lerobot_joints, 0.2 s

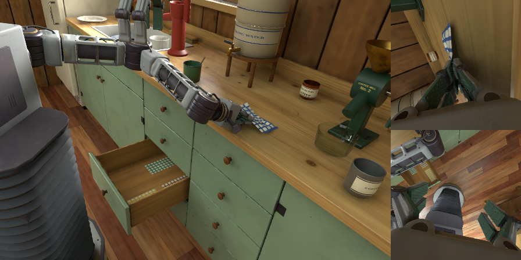R joints 151 7 -123 70 -28 97 -132, 508 12 1223, 0 0 -100, 0 -100 0, 112. L joints 84 34 -92 83 21 -92 7, 783 296 905, 63 65 -42, -29 -30 -91, 3. Torso joints 205. Camera 680 -538 1366, -7 84 -54, 99 13 8
{"right_j1.pos": 150.6, "right_j2.pos": 6.9, "right_j3.pos": -123.2, "right_j4.pos": 69.9, "right_j5.pos": -28.3, "right_j6.pos": 97.3, "right_j7.pos": -131.7, "right_grip.pos": 100, "left_j1.pos": 84.3, "left_j2.pos": 33.9, "left_j3.pos": -91.9, "left_j4.pos": 82.8, "left_j5.pos": 20.9, "left_j6.pos": -92.2, "left_j7.pos": 7.3, "left_grip.pos": 2, "t1.pos": 204.7}

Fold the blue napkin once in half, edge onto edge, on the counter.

{"right_j1.pos": 150.6, "right_j2.pos": 6.9, "right_j3.pos": -123.2, "right_j4.pos": 69.9, "right_j5.pos": -28.3, "right_j6.pos": 97.3, "right_j7.pos": -131.7, "right_grip.pos": 100, "left_j1.pos": 84.3, "left_j2.pos": 33.8, "left_j3.pos": -91.8, "left_j4.pos": 82.7, "left_j5.pos": 21.0, "left_j6.pos": -92.2, "left_j7.pos": 7.3, "left_grip.pos": 16, "t1.pos": 204.7}
